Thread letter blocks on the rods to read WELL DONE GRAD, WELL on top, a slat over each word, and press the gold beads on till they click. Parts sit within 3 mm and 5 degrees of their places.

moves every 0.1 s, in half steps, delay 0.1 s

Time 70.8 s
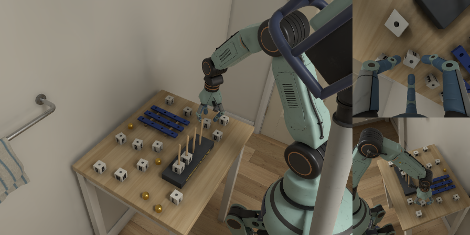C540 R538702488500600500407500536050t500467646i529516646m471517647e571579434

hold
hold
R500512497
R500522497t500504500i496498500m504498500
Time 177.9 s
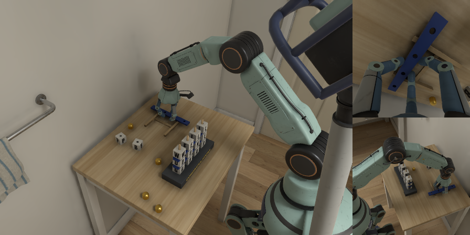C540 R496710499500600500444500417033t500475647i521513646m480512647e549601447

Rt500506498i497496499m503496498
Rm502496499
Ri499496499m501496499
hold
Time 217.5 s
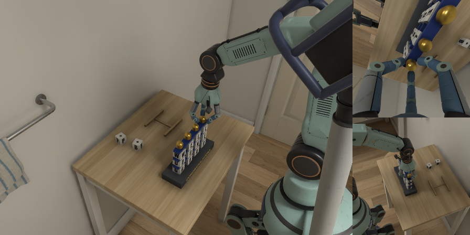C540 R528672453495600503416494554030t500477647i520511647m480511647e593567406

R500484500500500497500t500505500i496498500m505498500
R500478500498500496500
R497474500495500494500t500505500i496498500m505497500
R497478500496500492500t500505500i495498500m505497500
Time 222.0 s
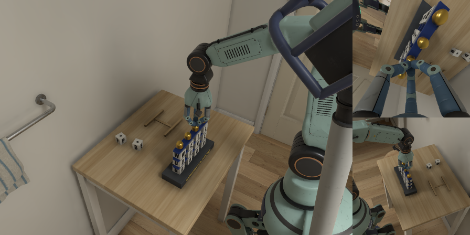C540 R520667441500600500416500554000t500493647i506503647m494503648e591568407

R471490454t500509496i489494494m512493493
R470504456t500509495i488493493m513493492
R477510466t500510494i487493492m514492491
R487512481t500511494i486492491m515491491
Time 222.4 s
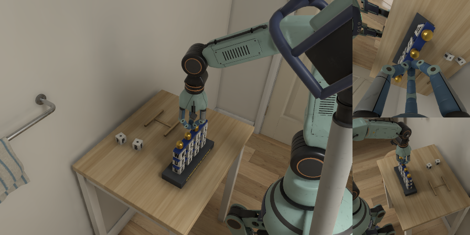C540 R516664434500600501416500554000t500493647i506504647m494504648e591568408

R495512494t500505498i494496497m507496496
R500512500t500504498i495497497
R500512500m506497497
R500512500t500504497m506497496
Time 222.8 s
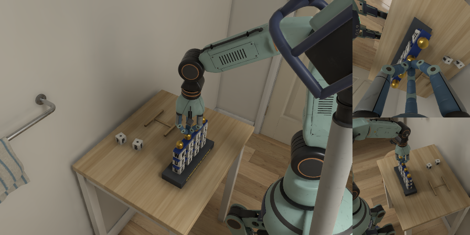C540 R513667431500600500416500554000t500493647i506504647m494504648e589568408

R500516500
R501520498
R501522498
R501522498t500507497i492496496m510496496
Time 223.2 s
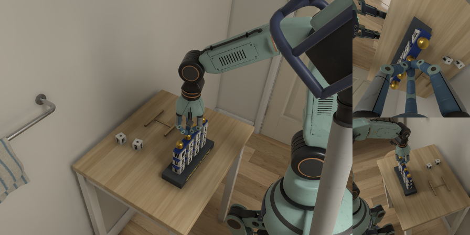C540 R513668431500600501416499554000t500492647i507503647m493503647e589568409

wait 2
R501514498t500508497i491496496m510495496
R501504498
R497490493
R492478484i491495495
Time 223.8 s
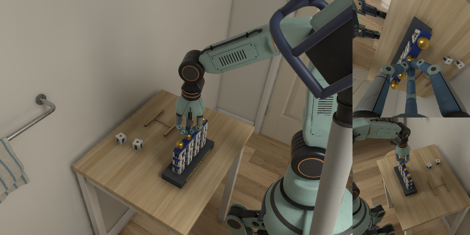C540 R513668431500600501416500554000t500493647i507504647m494503647e589568409

R481478469i490494495m511494494
R470488456t500509496i489494494m512493493
R470502456t500509495i488493493m513492492
R477510466t500510494i487493492m514492491
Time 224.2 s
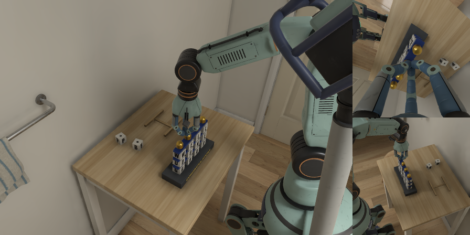C540 R510664425500600501416500554000t500493647i506504647m494504648e588568409

R488512482t500511494i486492491
R497512493t500505498i494496497m507496496
R500512497t500504498i495497497
R500512500m506497496
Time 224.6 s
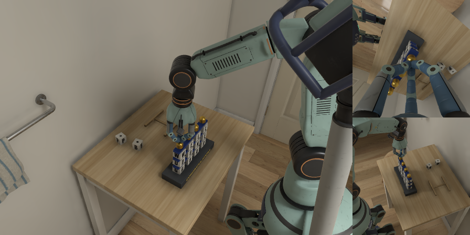C540 R507667420500600501416500554000t500493647i506504647m494503648e585569409

R499512502
R500516500
R501520498
R501522498t500507496i491495495m510495495
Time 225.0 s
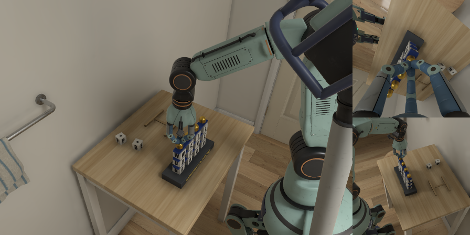C540 R506668420500600500416499554000t500493647i507503647m493503647e585569409

hold
hold
R501510498t500508496
R501496498t500508497
R504464498t500500499i498499498m503499498
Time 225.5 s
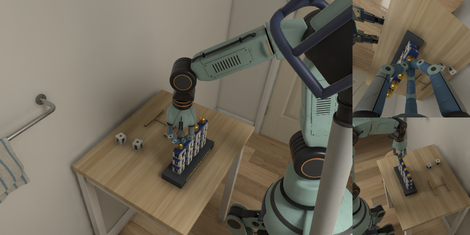C540 R506668420499600501416499554000t500493647i507503647m493503647e585569409

R507430497t500487500i510506500m490506500
R516410495t500478500i518511500m481511500
R523406492t500480500i518511500m481511500
R523420492
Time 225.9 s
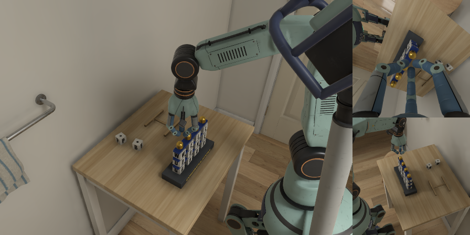C540 R508655419500600500416500554017t500482647i513508647m487508647e591568408

R519438494
R511462495
R507478497
hold
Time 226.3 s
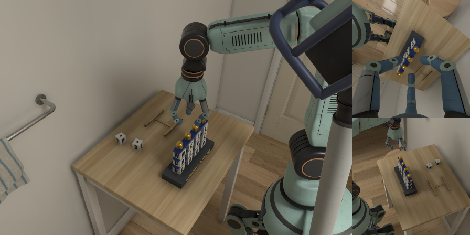C540 R512642418500600500416500554044t500470647i526515646m474515647e598567408

R500498500
hold
hold
hold
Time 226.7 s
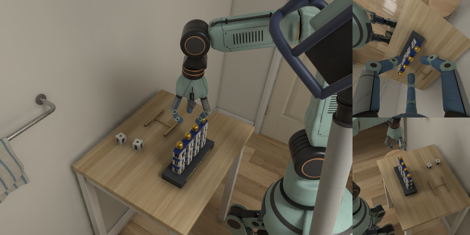C540 R512640418500600500416500554044t500470647i526515646m474515647e598567407

hold
hold
hold
hold
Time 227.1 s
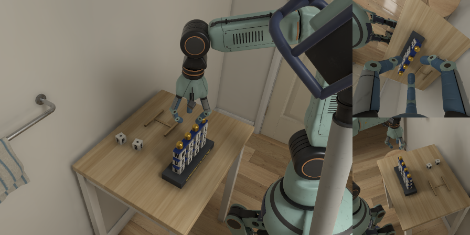C540 R512641418500600500416500554044t500470647i526515646m474515647e598567407

hold
hold
hold
hold
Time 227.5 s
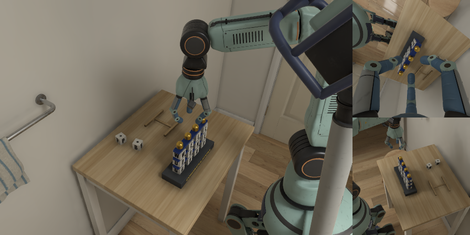C540 R512641418500600500416500554044t500470647i526515646m474515647e598567407

done
